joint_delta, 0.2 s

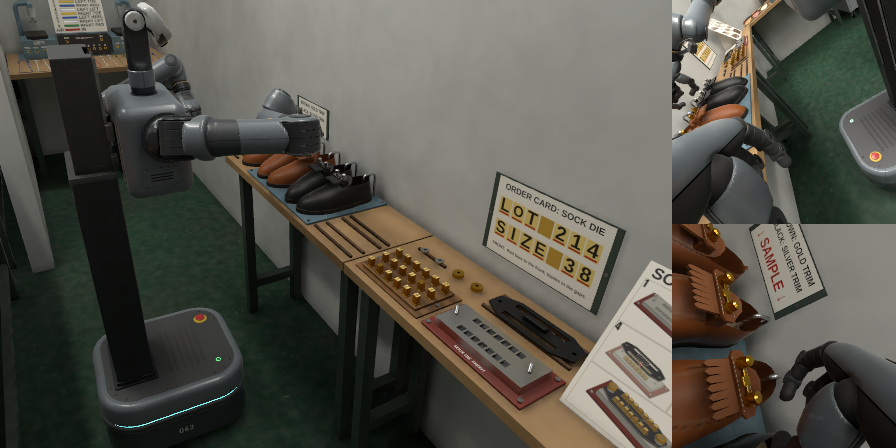R joints 84 52 -82 123 39 -71 55, 559 16 901, 33 -24 -91, 77 63 11, 16, tips 16 24 107, 26 68 109, 6 44 68, -13 41 61. L joints -43 54 61 129 120 -104 -67, 250 441 876, 2 0 -100, -21 98 -1, 45, tips 17 -4 124, 27 -88 125, 6 -44 75, -13 -40 66. Torso joints 510. Base. Camera -140 -1425 1485, 42 77 -48, 88 -47 3

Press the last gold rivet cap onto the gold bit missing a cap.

R492596509561518527478512t501492502i500509500m500500505r500500504 L500499501500500500500499t500500500i500500500m500500500r500500500 B500500500
